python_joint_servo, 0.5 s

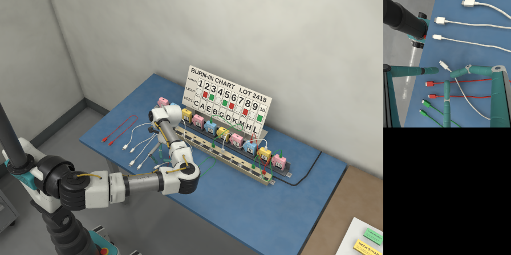R joints 76 43 -83 104 96 -94 73, 494 -162 801, -33 8 -94, 92 -21 -34, 25, tips 0 -29 175, 12 7 168, -13 7 167. Torso joints 317. Base. Camera -272 -955 2300, 52 40 -75, 57 -82 -4
arm.servo_j([1.333, 0.750, -1.457, 1.808, 1.668, -1.636, 1.281])
arm.gripper.move(0.025)
arm.move_thumb(0.000, -0.029, 0.175)
arm.move_index(0.012, 0.007, 0.168)
arm.move_middle(-0.013, 0.007, 0.167)
torso.move(0.317)
base.move(0.000, 0.000, 0.000)

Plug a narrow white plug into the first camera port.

arm.gripper.move(0.033)
arm.move_thumb(0.000, -0.040, 0.179)
arm.move_index(0.013, 0.007, 0.168)
